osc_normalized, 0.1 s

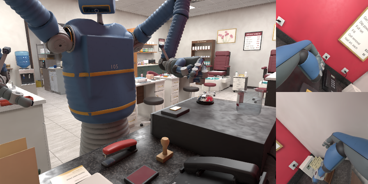R 450 -645 242, 93 23 -30, 27 -96 10, 154, tips 26 -17 196, 37 167 199, 7 168 200, -22 168 194. L 648 0 271, 47 -84 -27, -88 -46 -12, 0, tips 37 -71 129, 32 -79 199, 11 -70 120, -19 -64 107. Camera 988 -676 355, -68 70 -21, 72 69 -2

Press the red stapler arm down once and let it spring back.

[0.000, 0.000, 0.000, 0.000, 0.000, 0.000, -1.00, 0.000, 0.000, 0.000, 0.000, 0.000, 0.000, 0.000, 0.000, 0.000, 0.000, 0.000, 0.000, -0.036, -0.133, -0.018, 0.086, -0.043, -0.043, 1.00, 0.000, 0.000, 0.000, 0.000, 0.000, 0.000, 0.000, 0.000, 0.000, 0.000, 0.000, 0.000]
